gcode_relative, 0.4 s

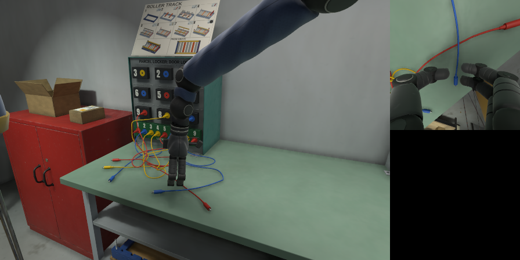R 571 -247 46, -6 10 -99, -84 -55 0, 22, tips 0 -23 158, 15 21 160, -15 22 160. Base. Camera -42 -608 464, 86 40 -31, 42 -91 1

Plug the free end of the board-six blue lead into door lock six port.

G91 G1 X-6.4 Y1.0 Z-12.3 A-0.2 B-0.1 C1.2 S21.9
